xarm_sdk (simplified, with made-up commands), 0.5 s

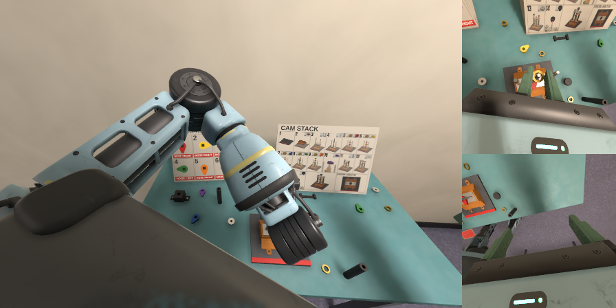R 446 -344 316, 1 1 -100, 42 -91 -1, 109. L 377 1 178, 67 3 -74, 4 -100 0, 22. Base. Camera 91 39 598, 68 35 -65, 46 -89 0
right.set_servo_cartesian([446.0, -343.6, 316.1, -179.5, -0.7, 24.5])
right.set_gripper_position(844)
left.set_servo_cartesian([377.5, 0.6, 177.7, 179.8, -42.5, 2.6])
left.set_gripper_position(170)
base.move(0.0, 0.0, 0.0)

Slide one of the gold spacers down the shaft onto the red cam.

right.set_servo_cartesian([445.9, -343.5, 316.3, -179.5, -0.7, 24.5])
left.set_servo_cartesian([377.9, 0.9, 152.5, 179.8, -42.5, 2.7])
left.set_gripper_position(133)
base.move(-0.1, -0.2, 0.0)
